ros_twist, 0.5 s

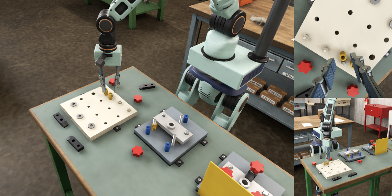R 471 -204 946, 0 -1 -100, 76 -65 0, 37. Base. Camera 907 434 1543, -55 -53 -65, -73 68 7

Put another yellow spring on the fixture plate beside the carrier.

twist: {linear: {x: 0.000, y: 0.001, z: -0.059}, angular: {x: 0.00, y: 0.00, z: 0.00}}
gripper: {position: 0.037}
cmd_vel: {linear: {x: 0.000, y: 0.000}, angular: {z: 0.000}}
